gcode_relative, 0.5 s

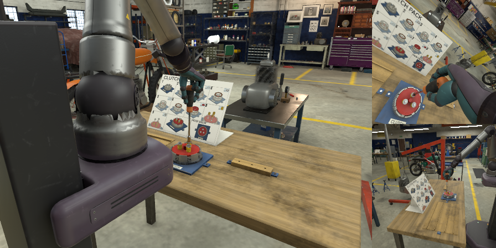R 529 170 240, -1 1 -100, 100 1 -1, 24, tips 15 27 124, 24 65 125, 6 67 125, -10 43 56, -22 42 51. Base. Camera -222 -419 489, 73 59 -34, 63 -78 0

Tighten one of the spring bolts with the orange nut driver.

G91 G1 X-0.1 Y-0.6 Z0.1 A-0.2 B0.3 C-50.6 S9.5
